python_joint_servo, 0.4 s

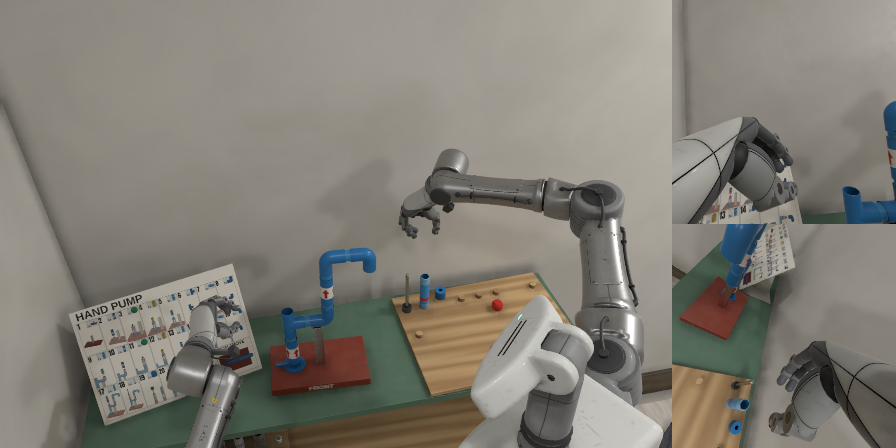R joints 85 74 -81 87 92 -59 -9, 738 -433 310, -2 -31 -95, 79 58 -21, 38, tips 14 23 134, 25 78 135, 7 78 135, -11 43 71. L joints 48 47 -43 96 48 -20 50, 794 119 303, 33 -69 -65, -81 15 -57, 22, tips 15 -32 134, 25 -70 136, 6 -69 135, -11 -44 71. Torso joints 721. Base. Camera -209 504 1300, 67 -46 -58, -60 -80 -6
right.servo_j([1.480, 1.292, -1.420, 1.526, 1.603, -1.025, -0.155])
right.gripper.move(0.038)
right.move_thumb(0.014, 0.023, 0.134)
right.move_index(0.025, 0.078, 0.135)
right.move_middle(0.007, 0.078, 0.135)
right.move_ring(-0.011, 0.043, 0.071)
left.servo_j([0.837, 0.824, -0.755, 1.677, 0.831, -0.355, 0.871])
left.gripper.move(0.022)
left.move_thumb(0.015, -0.032, 0.134)
left.move_index(0.025, -0.070, 0.136)
left.move_middle(0.006, -0.069, 0.135)
left.move_ring(-0.011, -0.044, 0.071)
torso.move(0.721)
base.move(0.000, 0.000, 0.000)

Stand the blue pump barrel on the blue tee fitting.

right.servo_j([1.309, 1.293, -1.417, 1.493, 1.556, -0.781, 0.076])
left.servo_j([0.838, 0.824, -0.755, 1.677, 0.832, -0.355, 0.871])
left.move_thumb(0.016, -0.031, 0.134)
left.move_ring(-0.011, -0.044, 0.072)
